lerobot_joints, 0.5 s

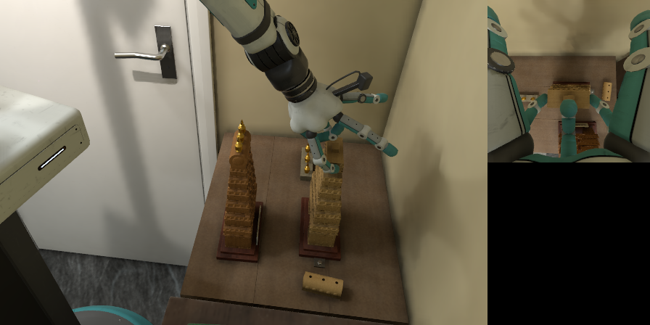R joints -49 37 103 120 -17 51, 541 454 248, 52 21 -83, -47 -74 -48, 110, tips 0 -123 125, 111 -36 130, 25 38 148, 12 -17 93, -43 -14 148. Torso joints 781. Base. Camera 623 -163 753, -31 67 -67, 91 42 0
{"j1.pos": -48.6, "j2.pos": 37.1, "j3.pos": 103.4, "j4.pos": 119.7, "j5.pos": -16.6, "j6.pos": 50.9, "grip.pos": 69, "thumb_x.pos": 0.0, "thumb_y.pos": -122.9, "thumb_z.pos": 124.7, "index_x.pos": 111.4, "index_y.pos": -36.4, "index_z.pos": 129.6, "middle_x.pos": 24.9, "middle_y.pos": 37.5, "middle_z.pos": 147.9, "ring_x.pos": 12.1, "ring_y.pos": -16.9, "ring_z.pos": 92.8, "little_x.pos": -43.3, "little_y.pos": -13.7, "little_z.pos": 148.0, "t1.pos": 781.3, "forward.pos": 0.0, "left.pos": 0.0, "turn_left.pos": 0.0}

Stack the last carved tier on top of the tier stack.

{"j1.pos": -48.7, "j2.pos": 38.5, "j3.pos": 103.2, "j4.pos": 116.4, "j5.pos": -16.1, "j6.pos": 54.3, "grip.pos": 60, "thumb_x.pos": 0.0, "thumb_y.pos": -123.6, "thumb_z.pos": 124.0, "index_x.pos": 110.7, "index_y.pos": -36.2, "index_z.pos": 130.0, "middle_x.pos": 11.9, "middle_y.pos": 25.4, "middle_z.pos": 143.1, "ring_x.pos": 12.1, "ring_y.pos": -16.8, "ring_z.pos": 92.8, "little_x.pos": -27.9, "little_y.pos": -3.9, "little_z.pos": 143.1, "t1.pos": 781.3, "forward.pos": 0.0, "left.pos": 0.0, "turn_left.pos": 0.0}
